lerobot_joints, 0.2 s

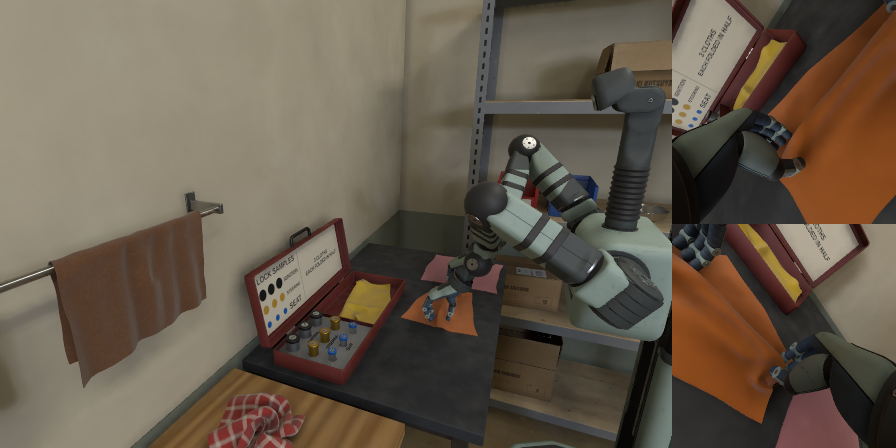R joints 141 19 34 140 42 27 13, 417 -150 36, 1 0 -100, 100 1 1, 0, tips 17 38 101, 17 51 105, 4 36 104, -11 38 102. L joints 124 4 57 122 62 16 23, 432 29 20, -6 0 -100, -100 0 6, 30, tips 12 -18 104, 18 -60 105, 3 -61 105, -11 -61 102. Torso joints 598. Base. Camera 268 1049 616, 41 -86 -30, -90 -43 -2
{"right_j1.pos": 141.1, "right_j2.pos": 18.8, "right_j3.pos": 33.9, "right_j4.pos": 140.3, "right_j5.pos": 42.1, "right_j6.pos": 26.9, "right_j7.pos": 12.5, "right_grip.pos": 0, "right_thumb_x.pos": 16.9, "right_thumb_y.pos": 37.7, "right_thumb_z.pos": 101.3, "right_index_x.pos": 17.1, "right_index_y.pos": 50.8, "right_index_z.pos": 104.6, "right_middle_x.pos": 3.6, "right_middle_y.pos": 36.0, "right_middle_z.pos": 104.3, "right_ring_x.pos": -10.7, "right_ring_y.pos": 38.4, "right_ring_z.pos": 102.2, "left_j1.pos": 124.4, "left_j2.pos": 4.3, "left_j3.pos": 57.5, "left_j4.pos": 121.9, "left_j5.pos": 61.7, "left_j6.pos": 16.0, "left_j7.pos": 23.5, "left_grip.pos": 37, "left_thumb_x.pos": 12.5, "left_thumb_y.pos": -18.3, "left_thumb_z.pos": 104.4, "left_index_x.pos": 17.7, "left_index_y.pos": -60.4, "left_index_z.pos": 105.2, "left_middle_x.pos": 3.2, "left_middle_y.pos": -60.8, "left_middle_z.pos": 105.0, "left_ring_x.pos": -10.7, "left_ring_y.pos": -61.2, "left_ring_z.pos": 102.2, "t1.pos": 598.4, "forward.pos": 0.0, "left.pos": 0.0, "turn_left.pos": 0.0}

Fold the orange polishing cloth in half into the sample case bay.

{"right_j1.pos": 141.1, "right_j2.pos": 18.8, "right_j3.pos": 33.9, "right_j4.pos": 140.3, "right_j5.pos": 42.1, "right_j6.pos": 26.9, "right_j7.pos": 12.5, "right_grip.pos": 0, "right_thumb_x.pos": 16.4, "right_thumb_y.pos": 54.7, "right_thumb_z.pos": 92.5, "right_index_x.pos": 16.9, "right_index_y.pos": 38.5, "right_index_z.pos": 100.1, "right_middle_x.pos": 4.4, "right_middle_y.pos": 30.2, "right_middle_z.pos": 100.5, "right_ring_x.pos": -10.7, "right_ring_y.pos": 38.3, "right_ring_z.pos": 102.2, "left_j1.pos": 124.2, "left_j2.pos": 3.1, "left_j3.pos": 57.1, "left_j4.pos": 122.6, "left_j5.pos": 62.3, "left_j6.pos": 18.0, "left_j7.pos": 25.3, "left_grip.pos": 38, "left_thumb_x.pos": 12.6, "left_thumb_y.pos": -18.3, "left_thumb_z.pos": 104.4, "left_index_x.pos": 17.7, "left_index_y.pos": -60.6, "left_index_z.pos": 105.2, "left_middle_x.pos": 2.9, "left_middle_y.pos": -60.8, "left_middle_z.pos": 105.2, "left_ring_x.pos": -10.7, "left_ring_y.pos": -61.1, "left_ring_z.pos": 102.3, "t1.pos": 598.4, "forward.pos": -0.1, "left.pos": 0.2, "turn_left.pos": 0.0}
